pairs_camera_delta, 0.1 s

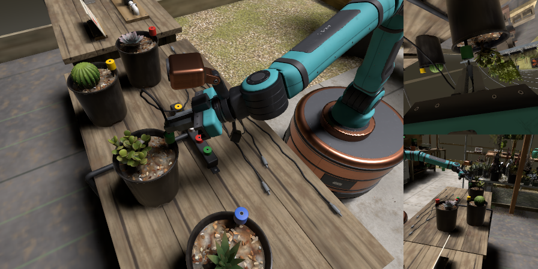R -73 -23 582, -91 26 34, -1 78 -63, 12. Camera 685, -1 -63 -78

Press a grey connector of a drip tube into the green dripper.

position x=+0 y=+6 z=+7 rotation rx=-0.1 ry=-0.1 rz=+0.0 grip=-12
